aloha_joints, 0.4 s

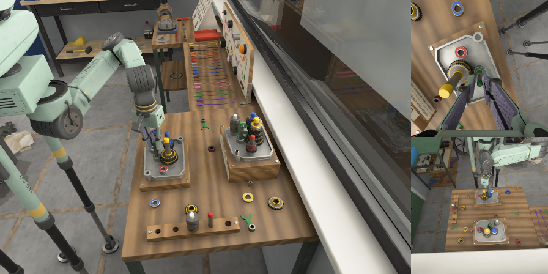R joints -64 103 67 139 65 95 37, 511 -43 107, 0 0 -100, -91 42 0, 17. Torso joints 618. Base. Camera 602 -745 708, 9 76 -65, 99 -15 -3
[-1.126, 1.793, 1.176, 2.426, 1.130, 1.652, 0.642, 0.14, 0.618, 0.000, 0.000, 0.000]

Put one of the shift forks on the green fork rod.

[-1.123, 1.827, 1.095, 2.378, 1.051, 1.696, 0.654, 0.14, 0.618, 0.000, 0.000, 0.000]
